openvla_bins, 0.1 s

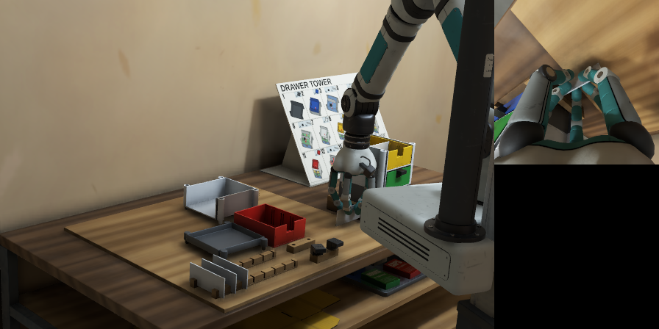R 247 100 1837, -5 96 28, -73 -22 65, 21, tips 0 -20 147, 17 -5 147, 10 14 147, -10 14 147, -16 -5 147. Base. Camera 1447, 5 -96 -28

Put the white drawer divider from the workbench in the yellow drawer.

128 128 128 128 128 128 24 128 128 128 126 129 128 127 126 128 129 126 128 130 128 128 128 128 128
